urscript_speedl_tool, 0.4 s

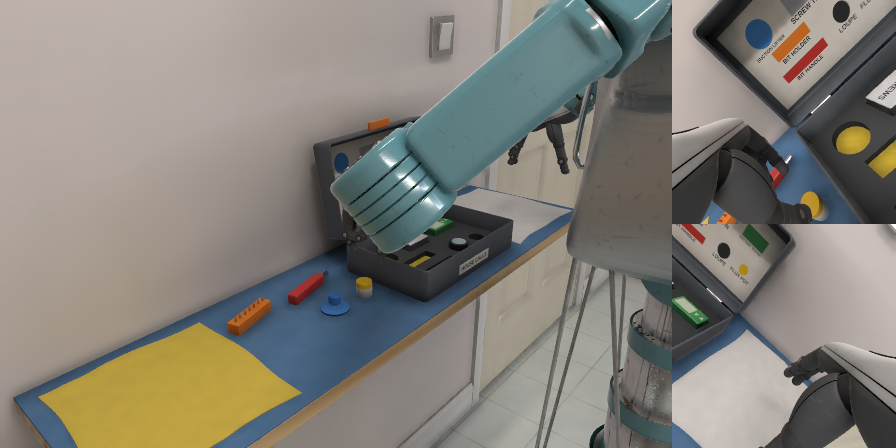R 423 350 1156, 0 100 0, -72 0 70, 96, tips 15 -12 123, 21 106 124, 4 106 125. L 39 408 862, -1 100 1, 71 1 -70, 25, tips 15 -19 124, 15 -75 125, 6 -43 74. Base. Camera 488, -1 38 92, 100 3 0

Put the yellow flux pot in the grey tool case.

speedl(in_tool([0.000, 0.000, 0.000, 0.00, 0.00, 0.00]), a=5) # right
rq_move(0) # right
set_thumb([0.000, 0.000, 0.000]) # right
set_index([0.000, 0.000, 0.000]) # right
set_middle([0.000, 0.000, 0.000]) # right
speedl(in_tool([-0.018, 0.003, 0.019, -0.01, 0.00, 0.00]), a=5) # left
rq_move(189) # left
set_thumb([0.000, 0.000, 0.000]) # left
set_index([0.000, 0.000, 0.000]) # left
set_middle([0.000, 0.000, 0.000]) # left
set_base([0.000, 0.000, 0.000])
